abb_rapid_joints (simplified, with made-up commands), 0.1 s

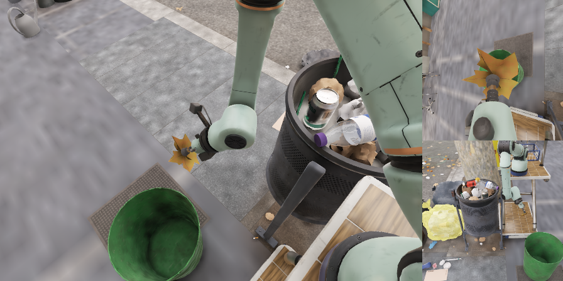R joints 26 61 6 120 122 44 28, 729 -61 830, 59 45 -67, 24 -89 -39, 0. Camera 420 77 1368, 44 -34 -83, -69 -72 -7
MoveAbsJ [25.6,61.1,5.7,119.5,122.4,44.0,27.6], v10, fine, tool0;
g_MoveTo 0.0;

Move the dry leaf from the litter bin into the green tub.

MoveAbsJ [21.4,67.2,5.4,115.5,126.2,44.7,23.7], v400, fine, tool0;
